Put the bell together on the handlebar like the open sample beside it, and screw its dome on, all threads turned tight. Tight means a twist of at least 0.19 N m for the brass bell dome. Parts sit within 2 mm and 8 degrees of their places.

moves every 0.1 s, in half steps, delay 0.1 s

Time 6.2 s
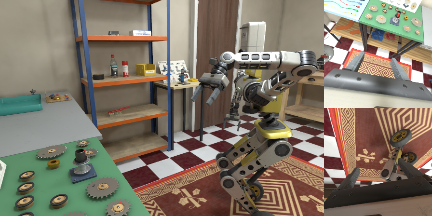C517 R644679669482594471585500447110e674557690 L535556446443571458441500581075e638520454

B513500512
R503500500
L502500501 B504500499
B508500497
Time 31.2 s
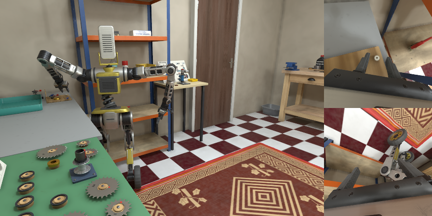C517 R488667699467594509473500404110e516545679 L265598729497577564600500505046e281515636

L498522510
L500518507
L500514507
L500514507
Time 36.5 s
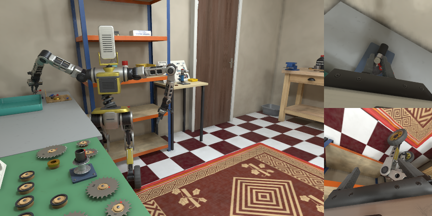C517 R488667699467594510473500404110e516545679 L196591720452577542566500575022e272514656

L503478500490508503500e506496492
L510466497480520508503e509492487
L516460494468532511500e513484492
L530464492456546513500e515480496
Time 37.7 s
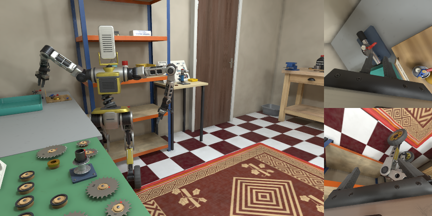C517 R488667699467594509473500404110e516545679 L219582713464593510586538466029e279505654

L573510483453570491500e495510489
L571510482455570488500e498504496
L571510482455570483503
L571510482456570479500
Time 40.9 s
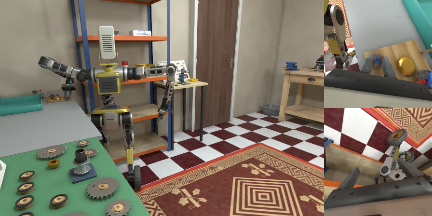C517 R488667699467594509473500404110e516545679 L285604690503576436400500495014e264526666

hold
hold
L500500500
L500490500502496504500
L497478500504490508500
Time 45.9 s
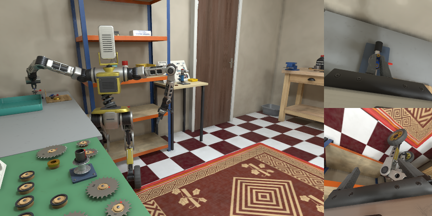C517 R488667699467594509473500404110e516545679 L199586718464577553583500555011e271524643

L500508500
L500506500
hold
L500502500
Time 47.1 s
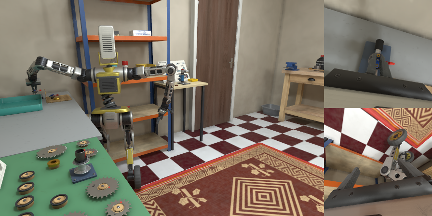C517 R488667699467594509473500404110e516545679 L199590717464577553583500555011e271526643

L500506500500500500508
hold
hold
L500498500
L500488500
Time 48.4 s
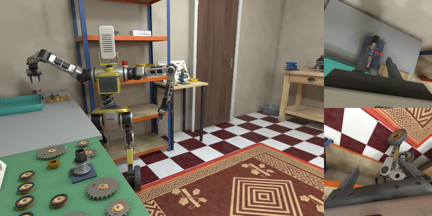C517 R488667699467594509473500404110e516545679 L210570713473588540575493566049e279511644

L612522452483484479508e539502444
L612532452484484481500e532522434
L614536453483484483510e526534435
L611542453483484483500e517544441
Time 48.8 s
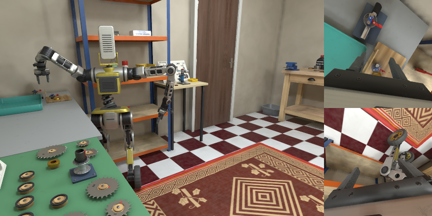C517 R488667699467594509473500404110e516545679 L234573703483595525565492576066e289508634

L603552455481482482509e504552449
L585564462481482482500e488556465
L568576472483484483505e475556483
L544574482485486487500e474538499
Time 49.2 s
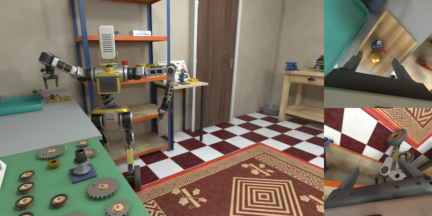C517 R488667699467594509473500404110e516545679 L256584693492599510553495585085e291519623

L524564490487490491500
L512546496492494494500
L504528498
L501514498498500499500
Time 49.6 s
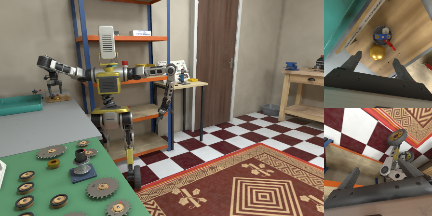C517 R488667699467594509473500404110e516545679 L263598690499600500546500589090e286523624

hold
hold
hold
L498514499500500500485
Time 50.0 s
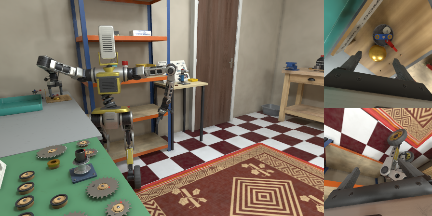C517 R488667699467594509473500404110e516545679 L263600690500600500546500589090e285523625

L497526498
L498528499
L500524500
L500514500
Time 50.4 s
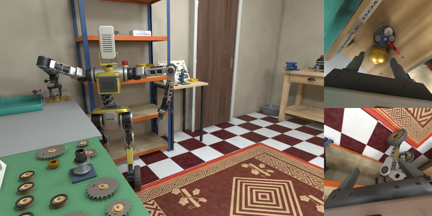C517 R488667699467594509473500404110e516545679 L262604690500600499546500589075e284524626

L498506499502500501460
L500502500502500501460
L500500500500500500490
L500500500500500500490
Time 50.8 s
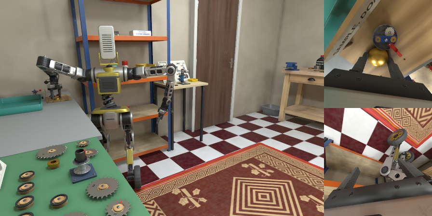C517 R488667699467594510473500404110e516545679 L262606690499600500545500589056e284524626

L500498500500498500490
L500490500500496500500
L499476502500490500500
L494458501500474500500
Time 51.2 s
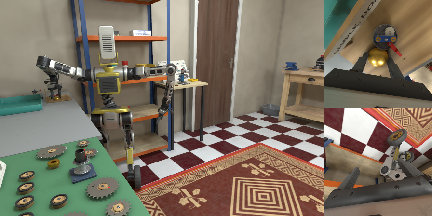C517 R488667699467594509473500404110e516545679 L262605690500600500544500590056e284524626

L488442504500456500500
L476436510500438500500e505484506
L464438516501424498500e496482517
L449448523501418498500e485480531
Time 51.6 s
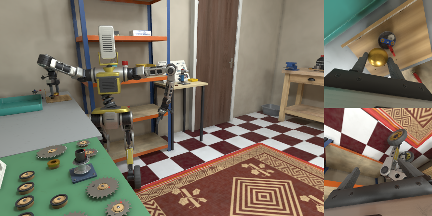C517 R488667699467594509473500404110e516545679 L259593691499600500514500599056e286521626

L436460528500418500500e476480544
L423472534500418500500e468486553
L414478535500416500500e460492560
L410484537499416502500
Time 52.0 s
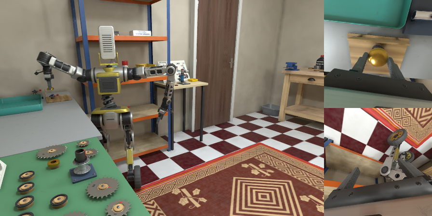C517 R488667699467594509473500404110e516545679 L246584697500600500453500588056e281517635

L409486539499418502500
L408486540500418503500
L408486540500416503500
L409488539500416503500
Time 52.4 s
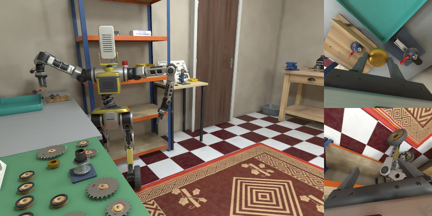C517 R488667699467594509473500404110e516545679 L226581705501600500410501543056e272517650

L416494536502418501500
L427504531502422501500
L437514527499426502500e478542573
L452526520499436502500e485538560
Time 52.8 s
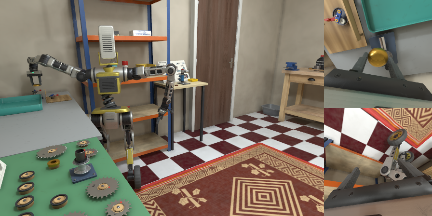C517 R488667699467594509473500404110e516545679 L208579713501600500402501483056e265523669

L466534513499448502500
L481528509500466503500
L492520504502482501500
L499512502
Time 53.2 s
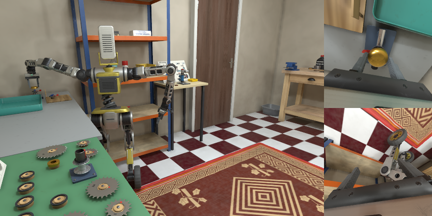C517 R488667699467594509473500404110e516545679 L200585716500600500416500446056e262530679

L500506500
L500504500
hold
hold
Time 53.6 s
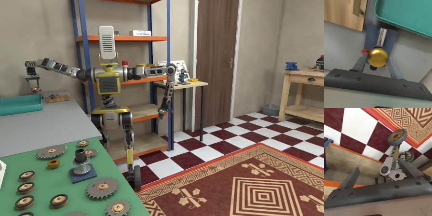C517 R488667699467594509473500404110e516545679 L200587716500600500418500443056e262530679

hold
L500500500
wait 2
L503504500
L503508500
L501508498
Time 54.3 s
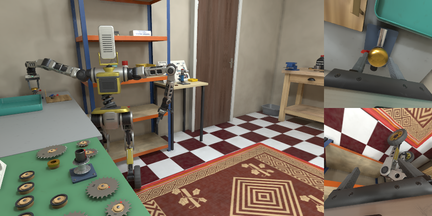C517 R488667699467594509473500404110e516545679 L200588716500600500417500444056e262530678

L501508498
L500508500
L500508500500508500500
L500508500498548499500
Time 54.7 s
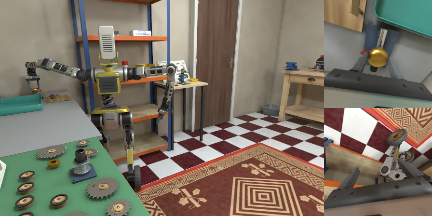C517 R488667699467594510473500404110e516545679 L200589716500600500417500444056e262531678

L500508500498590499500
L499506502500612500500
L499504502501616498500
L499504502501616498500
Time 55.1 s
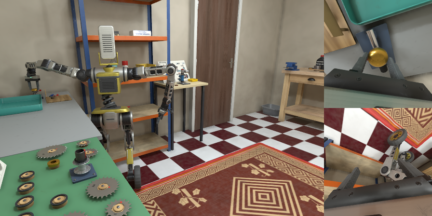C517 R488667699467594510473500404110e516545679 L200590716500600500400500508056e261532677

L499504502500616500500
L499504502500616500500
L499504502501616498500
L499504504501618498500
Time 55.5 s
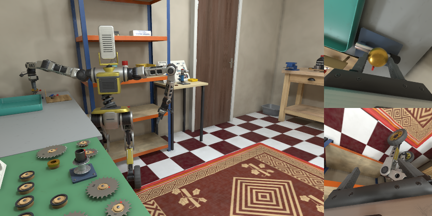C517 R488667699467594510473500404110e516545679 L200590716500600500441500581056e261534677

L499504504500618500500
L499504504500616500500
L499504504500616500500
L500504503500616500500
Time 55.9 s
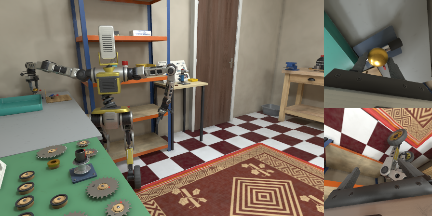C517 R488667699467594510473500404110e516545679 L200590716500600500524500597056e260535677

L500504503500616500500
L500504503500618500500
L502504504500618500500e496512495
L502504504500616500500
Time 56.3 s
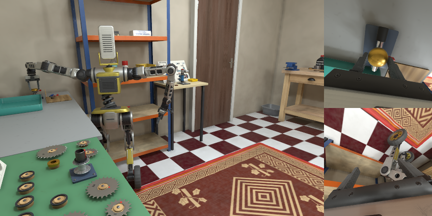C517 R488667699467594510473500404110e516545679 L200590716500600500590500544056e260536676

L502504504500616500500
L500504503500618500500
L500504503500618500500
L502504501501616498500
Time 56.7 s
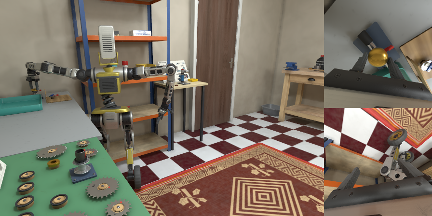C517 R488667699467594510473500404110e516545679 L200590716500600499591500459056e260537675

L502502501501616498500
L502504501501616498500
L502504501501616498500
L502502501500618500500
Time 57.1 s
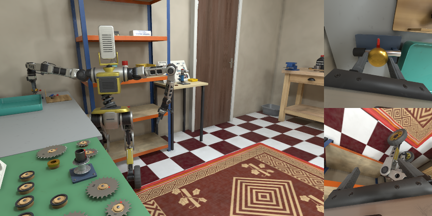C517 R488667699467594510473500404110e516545679 L200590716500600500528500404056e259538674

L502502501500610500500
L502498501500568500500
L502494501498524499500
L502492501
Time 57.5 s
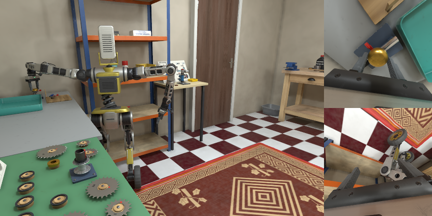C517 R488667699467594509473500404110e516545679 L200590716499600500466500406056e259539674

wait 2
L502498501
L502502501500500500510
L502502501500500500509
hold
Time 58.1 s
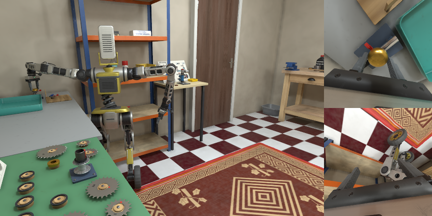C517 R488667699467594509473500404110e516545679 L200590716500600500466500406058e259539674

L498504499
L498502499500492500500
L500500500500452500500
L498498499500408500500e499502502
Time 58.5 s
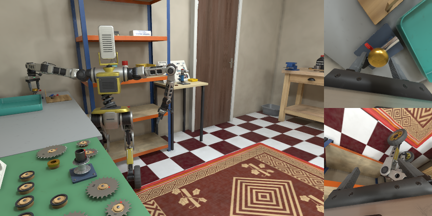C517 R488667699467594509473500404110e516545679 L200590716500600500468500405065e259539675

L497498500500388500500
L500500500500384500500
L500500500500382500500
L500500500500382500500
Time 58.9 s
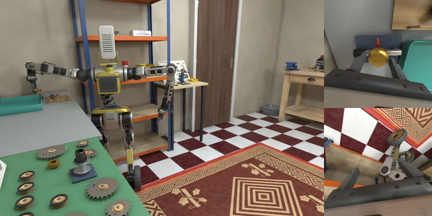C517 R488667699467594509473500404110e516545679 L200590716500600500543500410065e259538675

L500500500500384500500
L500500500500384500500
L500500500500384500500
L500500500499384502500e500500500
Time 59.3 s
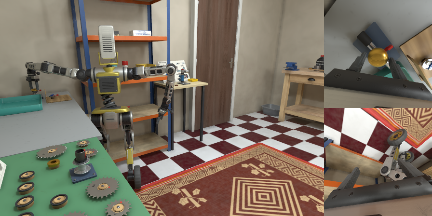C517 R488667699467594510473500404110e516545679 L200590716500600500597500476065e260537675

L500500500499382502500
L500500500500382500500
L500498500502384501500
L500500500500384500500
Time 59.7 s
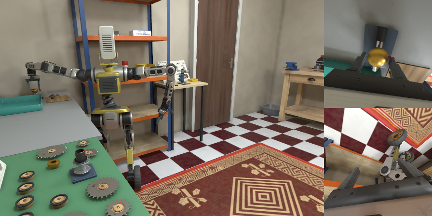C517 R488667699467594509473500404110e516545679 L200590716500600500580500560065e260536676

L500500500500384500500
L498500499500382500500
L500500500500382500500
L500500500500384500500e500500500
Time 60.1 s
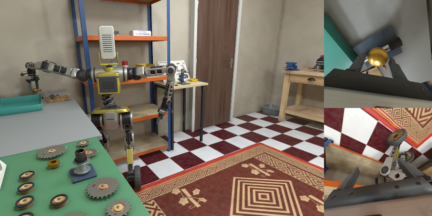C517 R488667699467594509473500404110e516545679 L200590716500600500504500600065e260535676

L500500500500384500500
L500500500500392500500
L500500500499432502500
L500500500500476500500
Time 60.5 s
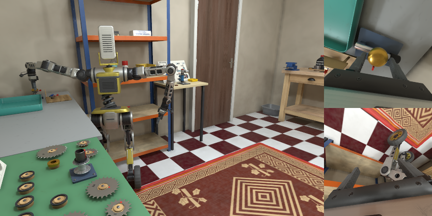C517 R488667699467594510473500404110e516545679 L200590716500600500427500569065e261534677

L500500500
hold
L500500500500500500460
L500500500500500500460
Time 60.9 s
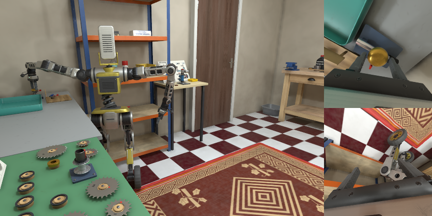C517 R488667699467594509473500404110e516545679 L200590716500600500420500561065e261534677

L500500500500500500460
L500500500500500500490
L500500500500508500490
L500500500500546500490
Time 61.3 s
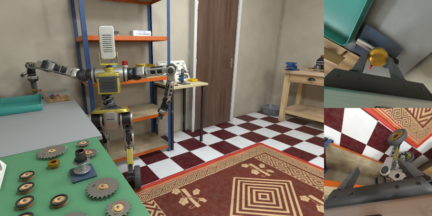C517 R488667699467594509473500404110e516545679 L200590716500600500421500561056e261534677

L500500500500586500500
L500500500500604500500
L499500502500608500500
L499500502500608500500
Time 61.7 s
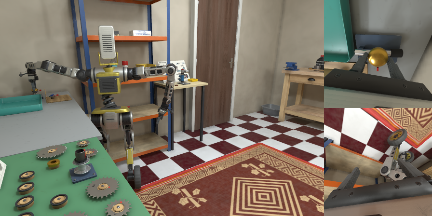C517 R488667699467594509473500404110e516545679 L200590716500600500472500596056e260535676

L499500502500608500500
L499500502500610500500
L499500502500610500500
L499500502500608500500
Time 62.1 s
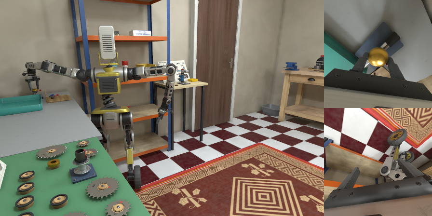C517 R488667699467594510473500404110e516545679 L200590716500600500551500586056e260535676

L499500502502608501500
L499500502502608501500
L499500502500608500500
L499500502500608500500
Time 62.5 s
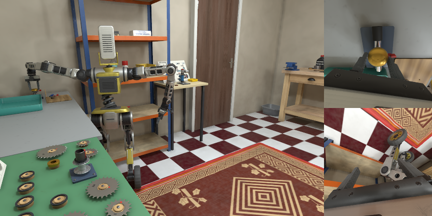C517 R488667699467594510473500404110e516545679 L200590716500600500598500521056e260536675

L499500502500608500500
L500500503501610498500e498508499
L500500503501610498500
L500500503500608500500
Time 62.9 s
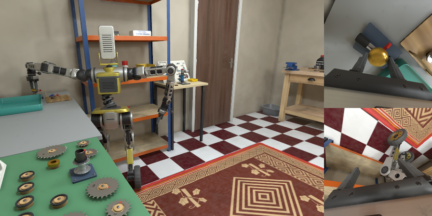C517 R488667699467594510473500404110e516545679 L200590716500600500582500443056e260538675

L500500503500608500500
L500500503500608500500
L502500501500608500500
L502500501498608499500
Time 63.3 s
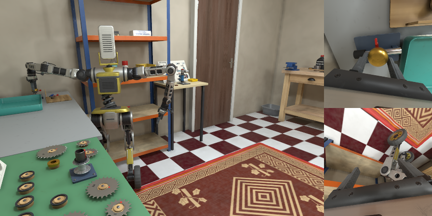C517 R488667699467594510473500404110e516545679 L200590716499600500515500401056e259538674

L502500501498602499500
L502500501498564499500
L500500500500522500500
hold
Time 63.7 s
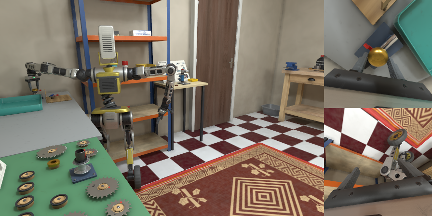C517 R488667699467594510473500404110e516545679 L200590716500600500458500409056e259539675

hold
L502500501500500500510
L502500501500500500509
hold
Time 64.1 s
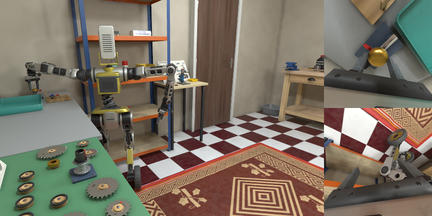C517 R488667699467594509473500404110e516545679 L200590716500600501457500410066e259539674

hold
L498500499500492500500
L498500499500454500500
L500500500500414500500e499500502
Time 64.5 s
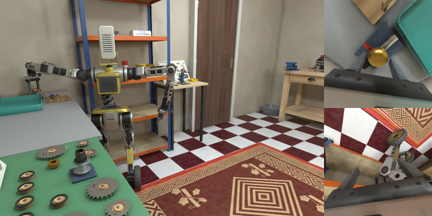C517 R488667699467594509473500404110e516545679 L200590716500600501464500407065e259539674

L500498500500396500500
L500500500500392500500
L500500500500390500500
L500500500500390500500
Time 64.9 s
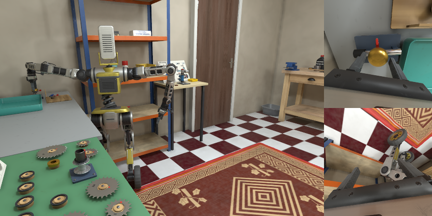C517 R488667699467594509473500404110e516545679 L200590716500600500540500408065e259538675

L500498500500392500500e499502502
L500500500500392500500
L500502500500390500500
L499500502500390500500
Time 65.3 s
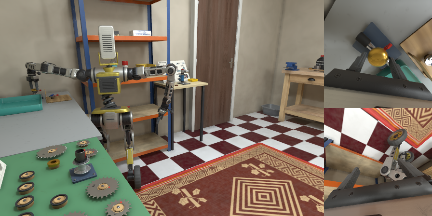C517 R488667699467594509473500404110e516545679 L200590716500600500594500467065e259538675

L500500500500392500500
L500500500500392500500
L500498500500392500500
L500498500499392502500
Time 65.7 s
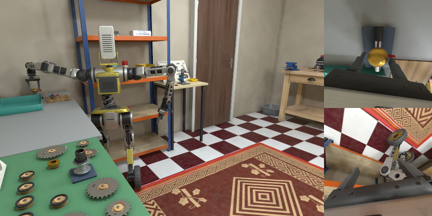C517 R488667699467594509473500404110e516545679 L200590716500600500588500547065e260537676

L500500500499392502500
L500500500500390500500
L500500500500390500500e500502500
L500500500502392501500
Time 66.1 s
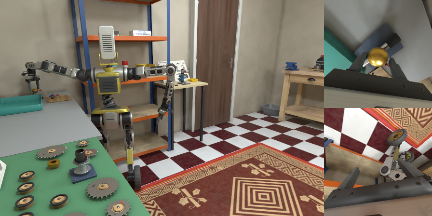C517 R488667699467594509473500404110e516545679 L200590716500600500526500597065e260535676

L500502500502392501500
L500500500500390500500
L500500500498390499500
L500500500500400500500
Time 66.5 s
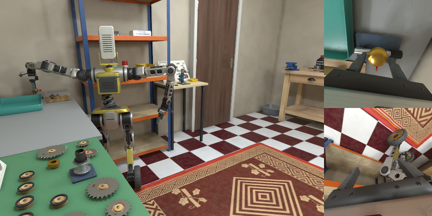C517 R488667699467594509473500404110e516545679 L200590716500600500447500585065e260535676

L500500500500438500500
L500500500500478500500
hold
L500500500
